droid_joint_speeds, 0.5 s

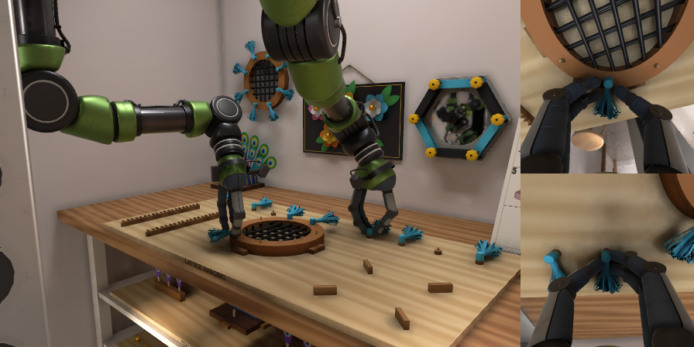R joints -20 38 31 -37 -82 -64, 617 -92 775, 0 3 -100, -8 100 3, 8, tips 0 -13 146, 12 13 147, -12 11 147. L joints -12 -8 98 38 -98 79, 372 94 794, 1 2 -100, -43 -90 -2, 19, tips 0 19 145, 12 -17 146, -12 -17 146. Torso joints 694. Base. Camera -182 -543 1048, 70 70 -17, 70 -71 -2

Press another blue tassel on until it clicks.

[0.00, -0.07, 0.20, 0.01, -0.10, -0.08, 1.00, 0.000, 0.012, -0.004, 0.000, -0.012, -0.005, 0.000, -0.012, -0.004, 0.03, 0.02, 0.06, 0.00, -0.08, 0.02, 0.83, 0.000, 0.000, 0.000, 0.000, 0.000, 0.000, 0.000, 0.000, 0.000, 0.000, 0.000, 0.000, 0.000]
